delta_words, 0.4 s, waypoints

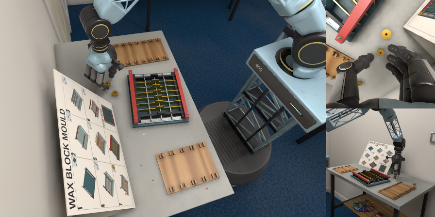R -157 758 583, 1 100 0, -61 0 -79, 34, tips 0 -30 176, 30 27 178, 0 27 178, -30 27 178. Camera 1610, 10 86 51, 99 -11 0

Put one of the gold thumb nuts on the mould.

R right 1 down 33 tipaway 0 close 1t500500500i500500500m500500500r500500500
